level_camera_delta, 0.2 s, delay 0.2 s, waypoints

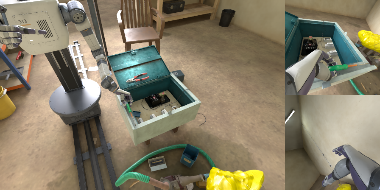R -392 198 511, 100 -1 -7, -7 -41 -91, 96, tips 15 -12 123, 21 106 124, 4 106 125, -13 107 122, -28 104 102. L -125 808 684, 21 70 -68, -90 -14 -41, 14, tips 15 -32 125, 24 -61 126, 6 -60 126, -10 -40 60, -21 -40 55. Base. Camera 1200, -2 71 70, 100 2 0

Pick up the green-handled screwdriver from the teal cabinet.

R500500500 L506467504500500500487t500490498i500504498m500504499r500499498l500500499 B501500500
